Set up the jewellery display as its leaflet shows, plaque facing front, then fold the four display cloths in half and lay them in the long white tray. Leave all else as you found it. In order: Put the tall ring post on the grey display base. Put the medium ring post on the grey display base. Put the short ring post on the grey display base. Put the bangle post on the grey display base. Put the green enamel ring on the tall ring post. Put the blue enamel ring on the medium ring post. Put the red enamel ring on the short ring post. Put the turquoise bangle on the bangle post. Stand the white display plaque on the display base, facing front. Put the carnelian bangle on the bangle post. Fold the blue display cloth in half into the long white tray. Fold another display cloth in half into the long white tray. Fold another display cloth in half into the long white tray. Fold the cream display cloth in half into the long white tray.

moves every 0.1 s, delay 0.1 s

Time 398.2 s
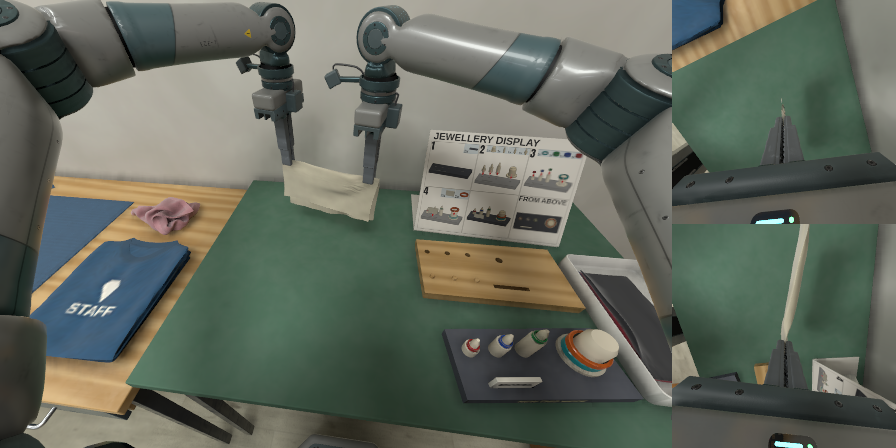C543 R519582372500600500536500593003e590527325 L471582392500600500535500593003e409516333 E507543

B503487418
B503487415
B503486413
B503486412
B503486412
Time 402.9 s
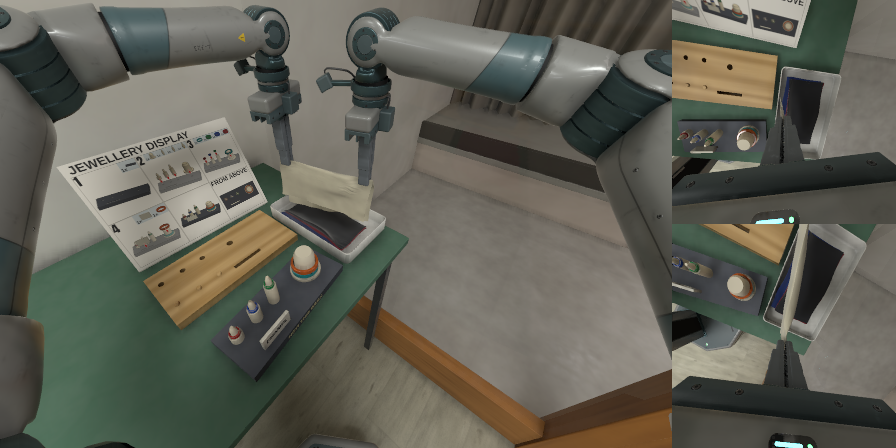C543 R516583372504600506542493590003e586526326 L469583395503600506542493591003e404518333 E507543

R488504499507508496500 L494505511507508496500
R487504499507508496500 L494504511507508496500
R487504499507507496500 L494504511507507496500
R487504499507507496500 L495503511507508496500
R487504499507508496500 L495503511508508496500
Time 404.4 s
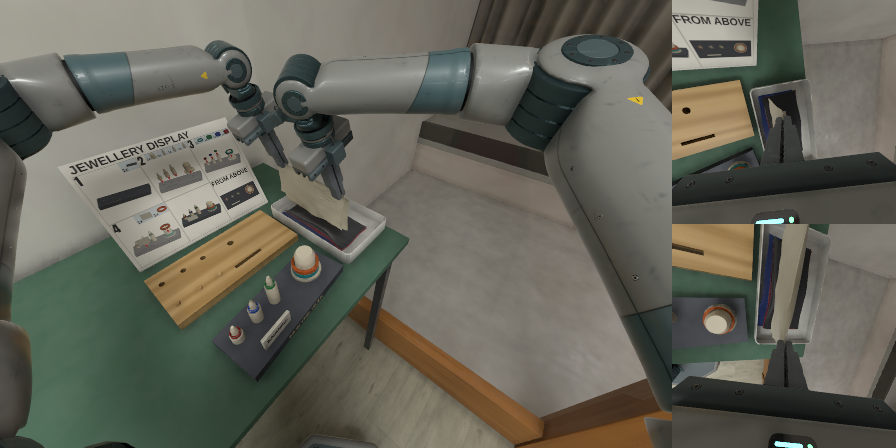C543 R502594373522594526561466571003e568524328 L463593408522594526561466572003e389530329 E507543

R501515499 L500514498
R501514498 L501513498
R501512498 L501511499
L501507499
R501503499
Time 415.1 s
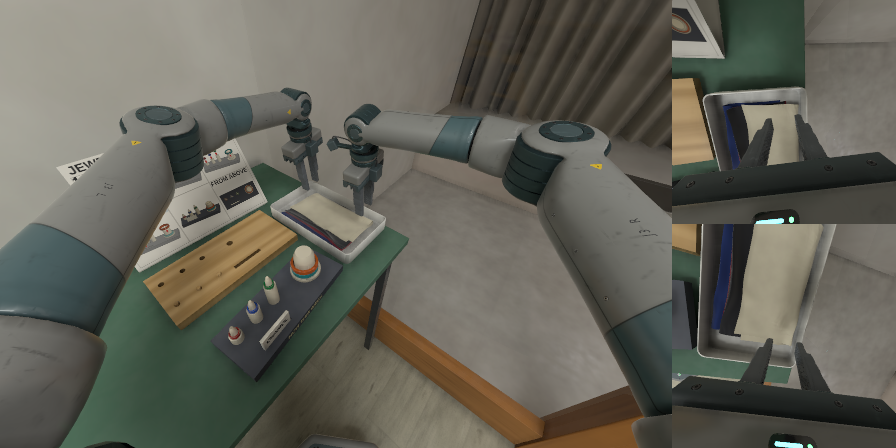C543 R520620395507599510557487581053e578544330 L478620426507599511557487581053e430544345 E507543

R482461474492502506506 L483461477492502506505
R486469479493502504500 L487469481493502505500
R491478485495501503500 L491478486495501503500
R495488492 L496488491
L498494495499500501500
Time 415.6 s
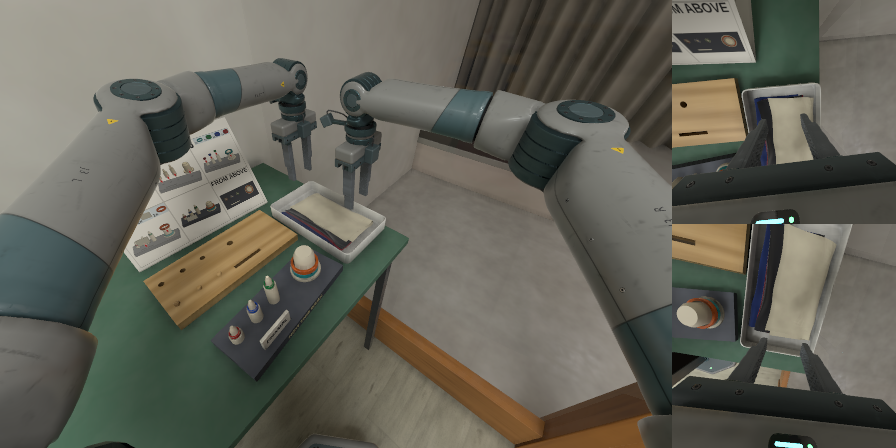C543 R514607387501600501560498580061e578540330 L472607420501600501560499580060e429537344 E507543

hold
hold
hold
hold
R500499498
L501500499
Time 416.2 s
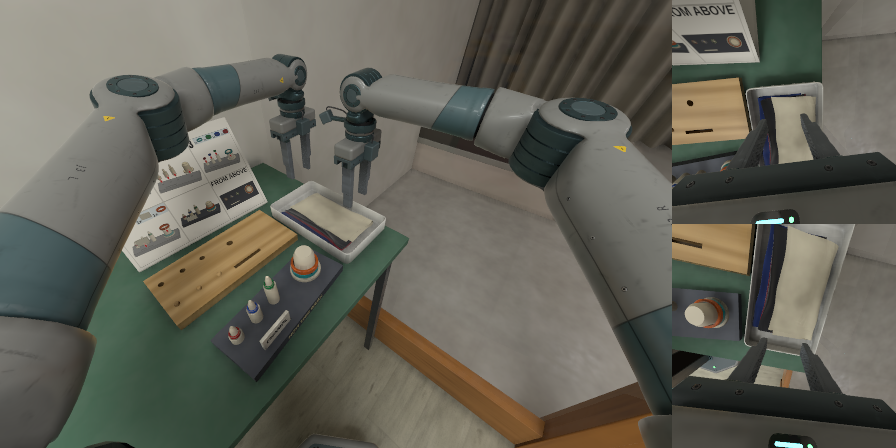C543 R513606386500600500560500580061e578539330 L472605419500600500560500580060e429536344 E507543

hold
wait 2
L500499498
hold
R501498498500500500505 L500499497500500500506
R501495496 L500495495
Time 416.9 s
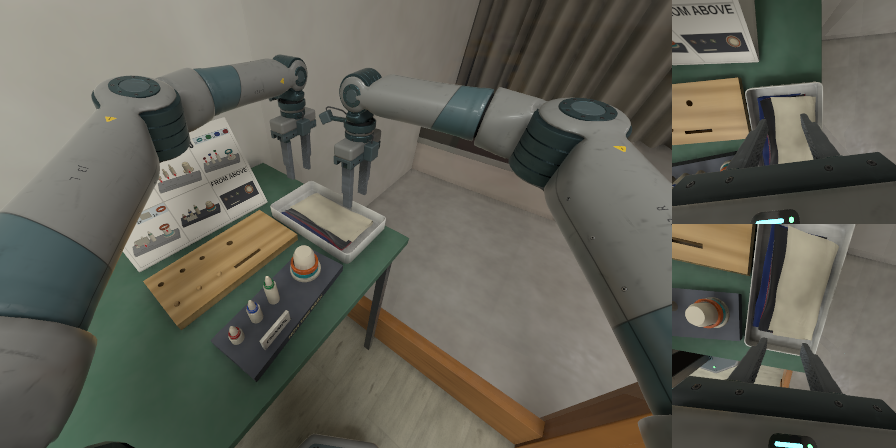C543 R513606386500600500560500580061e578539330 L472606419500600500560500580060e429536344 E507543

R501490493500500500514 L500490491500500500514
R502481488 L500480484
R502473482500500500515 L499473478500500500514
R503467478e510480495 L499466473e483478492
R503465476500500500515 L498465471500500500515e482476491
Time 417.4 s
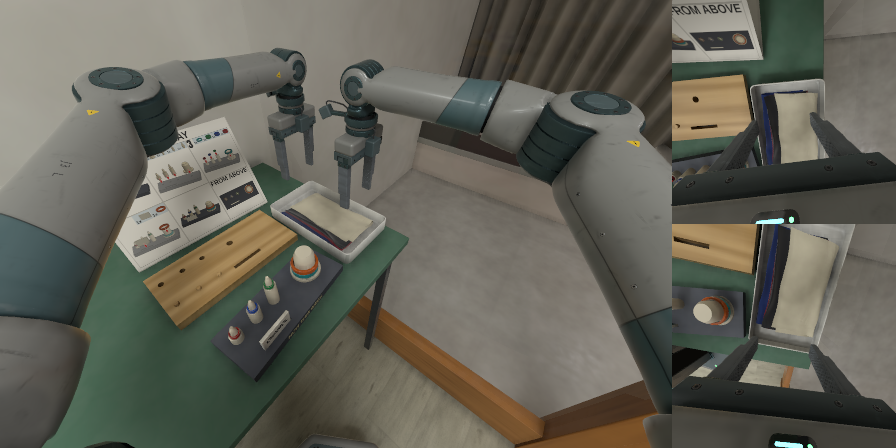C543 R514599382500600500560500580094e581535329 L472599414500600500560500580094e422531342 E507543

R503464476 L499464471
R503465476500500500514 L499465472500500500514
R503466477 L499466473
R503467478499500500505 L499467474499500500505
R503474482499500500500 L499473478
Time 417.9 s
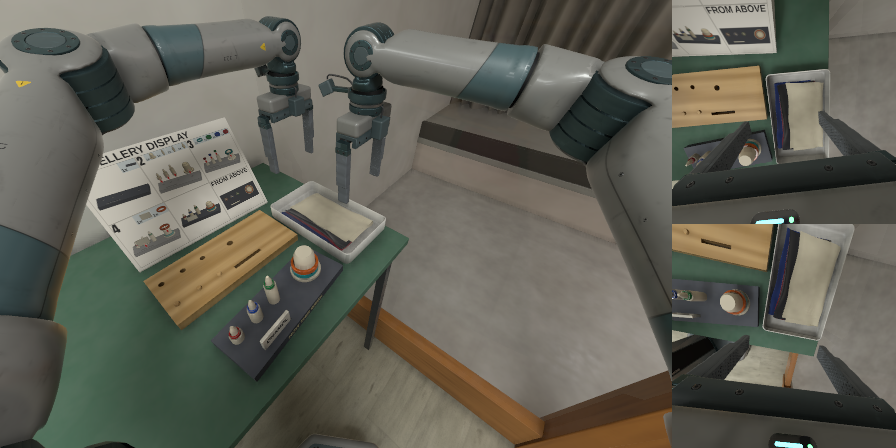C543 R514586373500600501560499580123e586527326 L471586403500600501560499580123e415522338 E507543

R502481487 L500481483
R501490492 L500490490
hold
hold
hold
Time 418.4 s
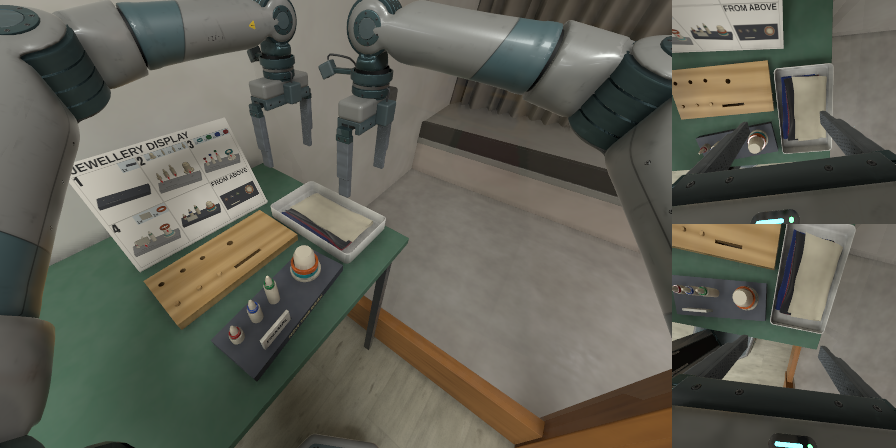C543 R515578368500600500560500580128e587523325 L471579397500600500560500580128e412518336 E507543

hold
hold
R501499499
hold
hold
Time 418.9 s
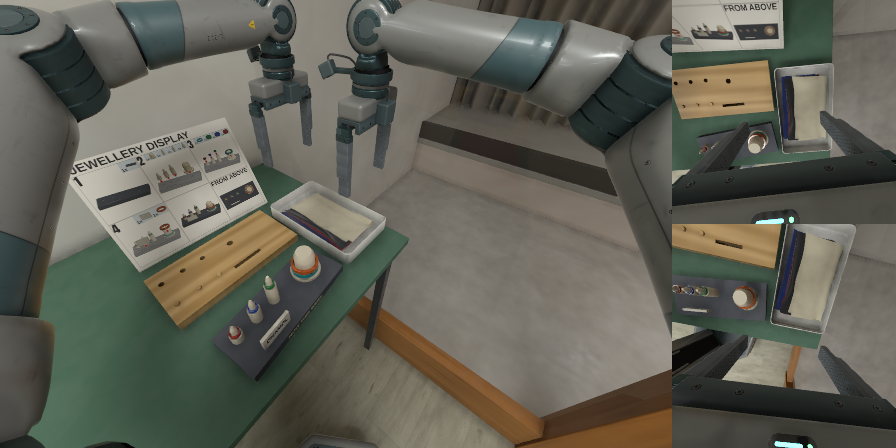C543 R515578368500600500560500580128e587523325 L471579397500600500560500580128e412518336 E507543

hold
hold
hold
hold
hold
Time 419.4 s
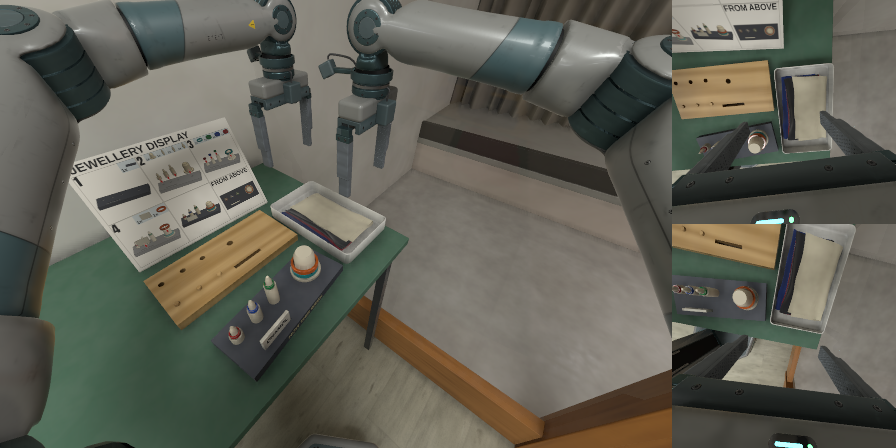C543 R515578369500600500560500580128e587523325 L471579397500600500560500580128e412518335 E507543

done
